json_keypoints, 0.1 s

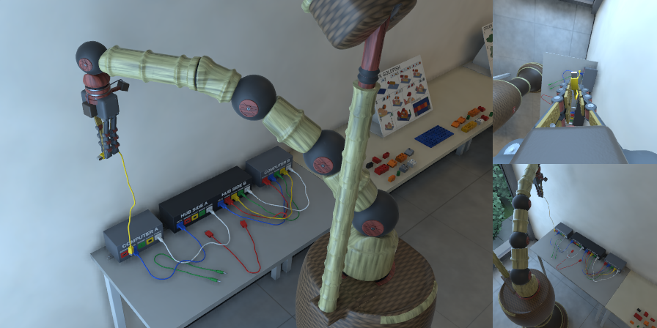R 597 505 560, 1 0 -100, 95 32 1, 14. Base. Camera -592 879 1423, 65 -46 -61, -57 -82 3
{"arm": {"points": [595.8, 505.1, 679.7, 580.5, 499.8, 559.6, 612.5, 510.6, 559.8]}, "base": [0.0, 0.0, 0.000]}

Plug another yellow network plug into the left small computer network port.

{"arm": {"points": [595.3, 504.9, 679.7, 582.8, 500.5, 559.6, 609.3, 509.4, 559.8]}, "base": [-0.1, 0.0, 0.000]}
